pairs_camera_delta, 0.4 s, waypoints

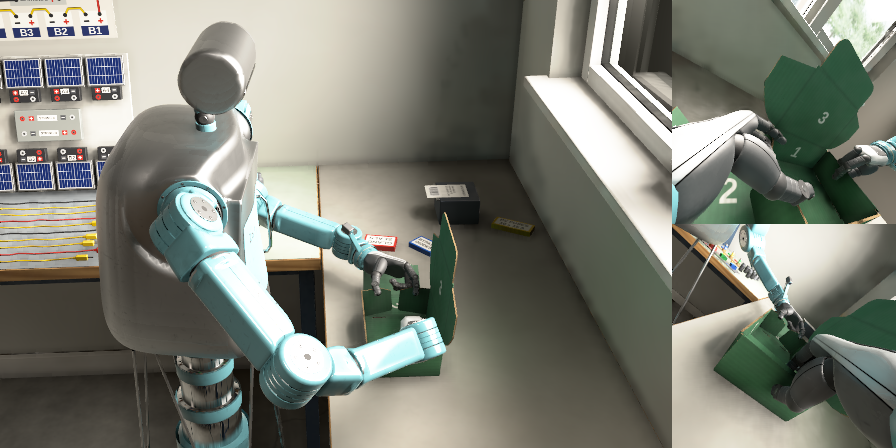R 152 269 1669, 5 70 71, 4 -71 70, 0, tips 16 39 122, 17 58 124, 6 45 62. L 136 153 1839, 2 63 -78, -100 2 -2, 47, tips 20 -5 125, 18 -89 126, 7 -43 74. Base. Camera 1898, -2 -88 -48

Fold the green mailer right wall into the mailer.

R: position x=+0 y=+12 z=+6 rotation rx=-0.5 ry=-0.2 rz=+0.5 thumb thumb_x=+1 thumb_y=+8 thumb_z=-3 index index_x=+1 index_y=-10 index_z=-3 middle middle_x=+0 middle_y=-1 middle_z=+0 | L: position x=+1 y=+8 z=+4 rotation rx=+0.1 ry=-0.4 rz=+0.7 grip=-28 thumb thumb_x=-4 thumb_y=-21 thumb_z=-2 index index_x=-2 index_y=+20 index_z=-2 middle middle_x=+0 middle_y=+0 middle_z=-5 | base forward=+0 left=+0 turn_left=+0.0
